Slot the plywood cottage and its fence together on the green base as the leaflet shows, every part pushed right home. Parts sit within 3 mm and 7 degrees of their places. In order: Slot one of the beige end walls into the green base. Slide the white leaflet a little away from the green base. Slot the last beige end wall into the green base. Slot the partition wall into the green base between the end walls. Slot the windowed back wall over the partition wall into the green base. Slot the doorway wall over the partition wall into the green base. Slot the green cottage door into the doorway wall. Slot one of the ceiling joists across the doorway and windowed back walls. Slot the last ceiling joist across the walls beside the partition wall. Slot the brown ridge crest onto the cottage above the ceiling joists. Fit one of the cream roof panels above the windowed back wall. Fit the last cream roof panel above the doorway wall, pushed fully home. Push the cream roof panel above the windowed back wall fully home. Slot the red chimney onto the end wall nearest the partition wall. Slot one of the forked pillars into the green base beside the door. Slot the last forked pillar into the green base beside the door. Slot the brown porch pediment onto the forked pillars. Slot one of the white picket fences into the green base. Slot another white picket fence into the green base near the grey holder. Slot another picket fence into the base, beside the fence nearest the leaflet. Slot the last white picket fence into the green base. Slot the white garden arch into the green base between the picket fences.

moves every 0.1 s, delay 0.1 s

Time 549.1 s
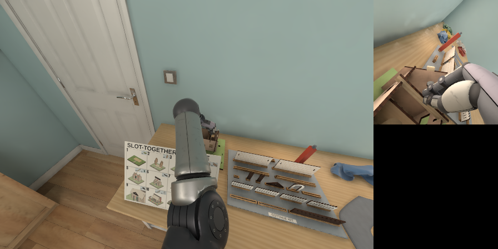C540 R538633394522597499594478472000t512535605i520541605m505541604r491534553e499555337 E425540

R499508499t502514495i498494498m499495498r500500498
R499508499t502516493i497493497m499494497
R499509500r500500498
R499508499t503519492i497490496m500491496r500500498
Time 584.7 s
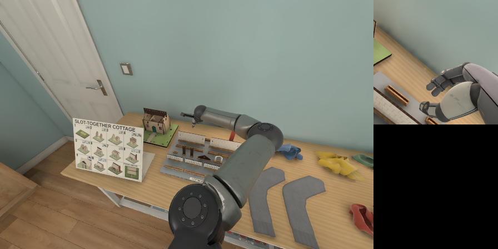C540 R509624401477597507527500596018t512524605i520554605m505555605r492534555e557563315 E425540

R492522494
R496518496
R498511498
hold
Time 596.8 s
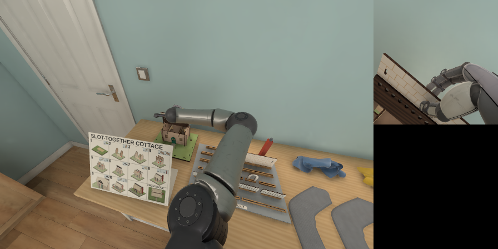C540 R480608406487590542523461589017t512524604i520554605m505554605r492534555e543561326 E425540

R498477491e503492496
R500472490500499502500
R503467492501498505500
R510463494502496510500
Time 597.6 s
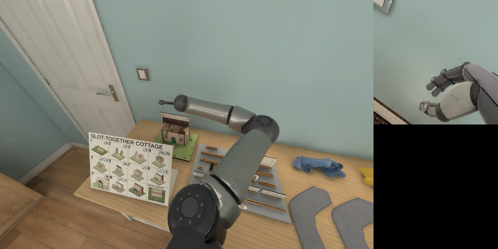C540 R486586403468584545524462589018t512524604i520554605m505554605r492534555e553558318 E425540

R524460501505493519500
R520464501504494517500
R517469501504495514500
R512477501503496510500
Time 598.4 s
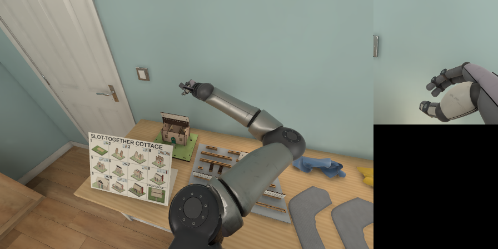C540 R496568404441567545525462589018t512524604i520554605m505554605r492534555e563559306 E425540

hold
hold
hold
R497501499
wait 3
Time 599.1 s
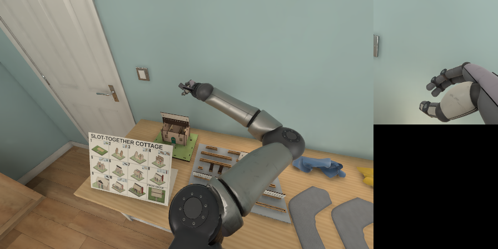C540 R495568404441567545525462589018t512524604i520554605m505554605r492534555e563559306 E425540

hold
R493510500499495505500
R488521500498490509500
R487529501498488512500
R489529500498488513500e501509501
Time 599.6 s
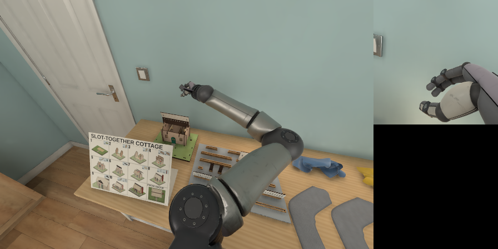C540 R493571405436565541522464591018t512524604i520554605m505554605r492534555e563561307 E425540

R492527498499489514500e500504501
R495525497499490514500e498493501
R500522497500492515500e494479502
R505520498501494515500e490468503
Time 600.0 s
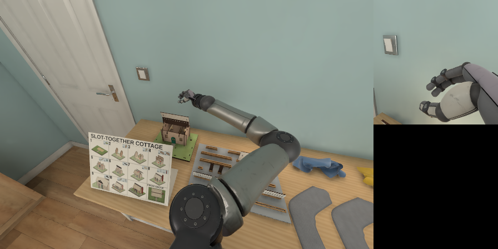C540 R490581404421554530515469594018t512524604i520554605m505554605r492534555e563563307 E425540

R509518497502495516500e491476504
R512516496503497516500
R516514495503498516500
R520512495504499515500
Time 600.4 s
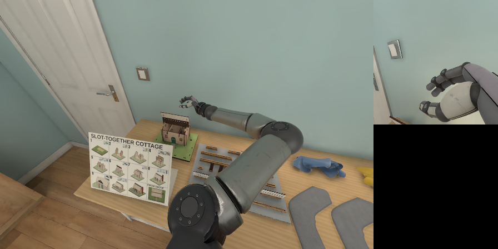C540 R493587403411538526514470594018t512524604i520554605m505554605r492534555e561556308 E425540

R524510494505500514500
R527508494506501514500
R530507493507502514500
R530506493507503513500
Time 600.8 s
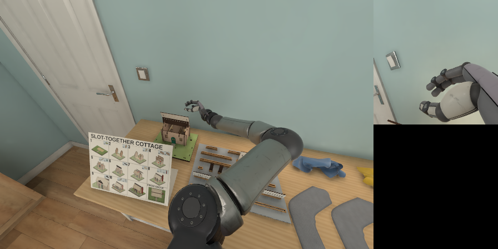C540 R500590402406520527520468593018t512524604i520554605m505554605r492534555e563561306 E425540

R521504494506503509500
R511502496
hold
R499499499500500500500
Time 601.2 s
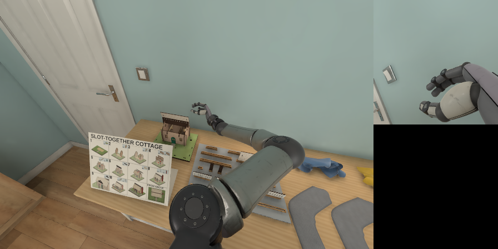C540 R509592400405506531527464590018t512524604i520554605m505554605r492534555e565566304 E425540

hold
hold
R498502499
R498508499e500511501
R498517499e500518501
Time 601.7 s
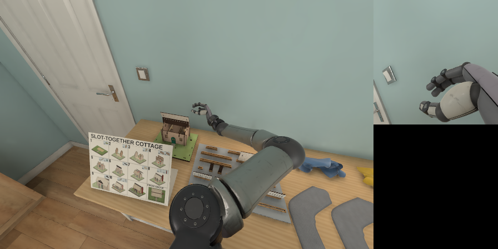C540 R509592400405506531527465590018t512524604i520554605m505554605r492534555e565566304 E425540

R499524500e499524502
R499526500e499525502
R499523499e499524501
R499514499e500518499
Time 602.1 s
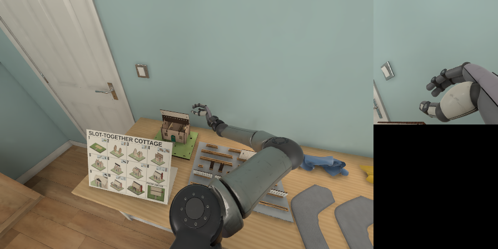C540 R509593400405506531527465590018t512524604i520554605m505554605r492534555e565567304 E425540

hold
hold
R498499499
R498500499
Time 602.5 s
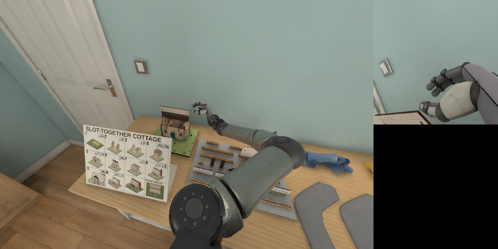C540 R509591400405506531527465590018t512524604i520554605m505554605r492534555e566566304 E425540

hold
hold
R499505499
R499511499
R499518499
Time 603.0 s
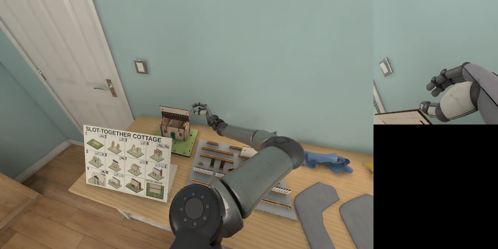C540 R509592400405506531527465590018t512524604i520554605m505554605r492534555e565566304 E425540

R498522499500500499500
R498521498
R498518498
R499512498
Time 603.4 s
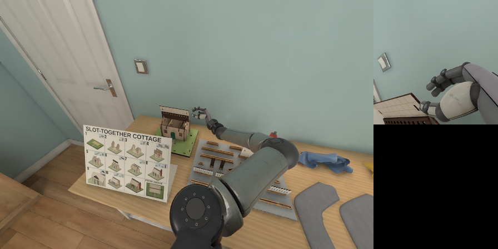C540 R509600400405507531526464590018t512524604i520554605m505554605r492534555e565569306 E425540

R499505499
hold
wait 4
R500499500
hold
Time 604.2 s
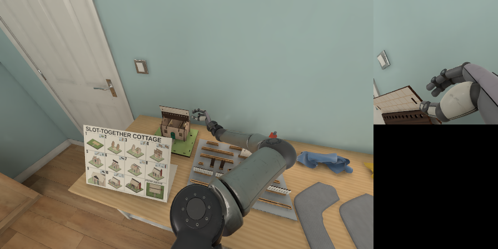C540 R509602400405507531526464590018t512524604i520554605m505554605r492534555e564571306 E425540

hold
hold
R493499500
R488499502
R484500503
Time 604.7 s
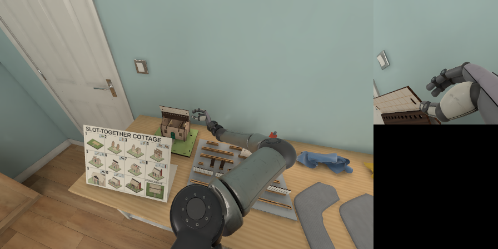C540 R509602400405507531526464590018t512524604i520554605m505554605r492534555e564571307 E425540

R484500503e498509505
R487499503e498508504
R490499502e498506503
Re498503503
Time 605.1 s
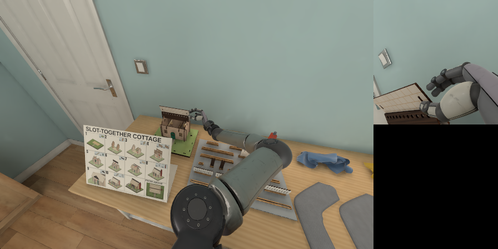C540 R504602401405507531526464590018t512524604i520554605m505554605r492534555e563573308 E425540

R496499500
hold
Rt500504500i500497500m500495500
Rt500505500i500496500
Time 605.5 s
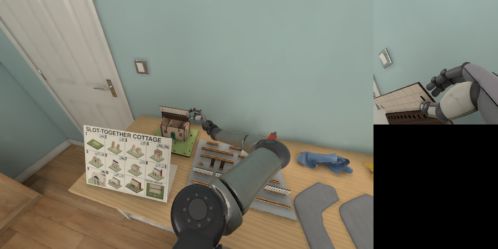C540 R503602402405507531526464590018t512524604i520554605m505554605r492534555e563574308 E425540

Rt500505500i500496500m500494500
Rt500505500i500495500m500494500
Rt500505500i500495500m500494500
Ri500495500m500494500
